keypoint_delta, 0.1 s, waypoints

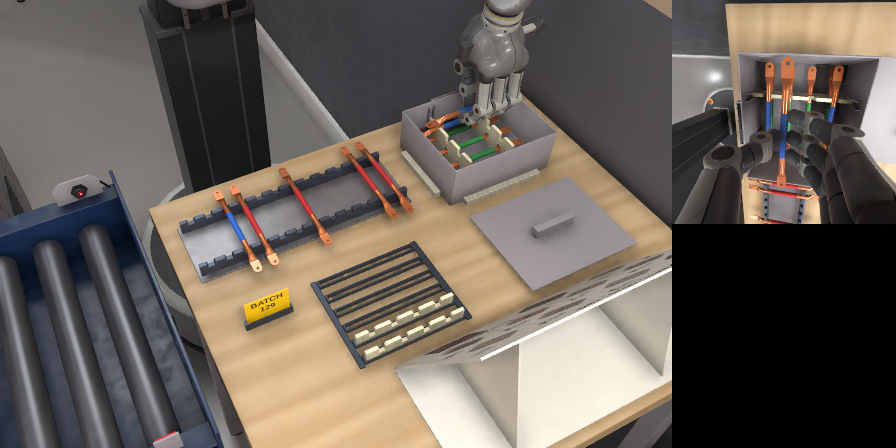R 240 758 946, -5 99 11, 45 12 -89, 4, tips 0 -15 176, 30 12 178, 0 12 178, -30 12 178. Base. Camera 1714, -1 75 66, 100 1 0

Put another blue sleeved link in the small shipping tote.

R499547499502501496498500504t500514494i500492497m500492497r500492497 B501500500
